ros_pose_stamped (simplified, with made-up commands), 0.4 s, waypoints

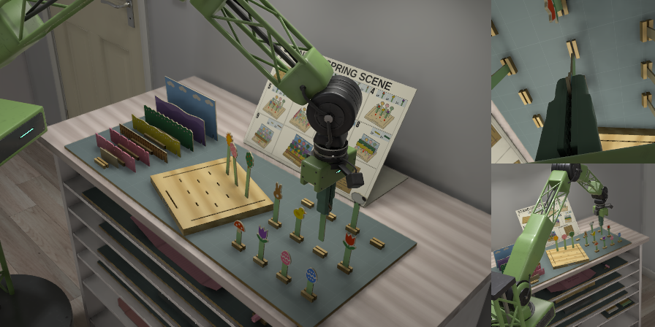R 1012 -3 116, 0 0 -100, -47 -88 0, 2. Base. Camera 1149 -917 806, -27 80 -53, 95 32 1
pose: {position: {x: 1.0120, y: -0.0029, z: 0.1163}, orientation: {x: -0.971, y: 0.241, z: -0.001, w: 0.002}}
gripper: {position: 0.0017}
base: {forward: 0.0000, left: 0.0000, turn_left: 0.000}

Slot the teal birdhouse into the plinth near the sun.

pose: {position: {x: 0.9681, y: 0.0216, z: 0.2002}, orientation: {x: -0.967, y: 0.253, z: 0.002, w: -0.001}}
gripper: {position: 0.0000}
base: {forward: 0.0000, left: 0.0001, turn_left: 0.000}
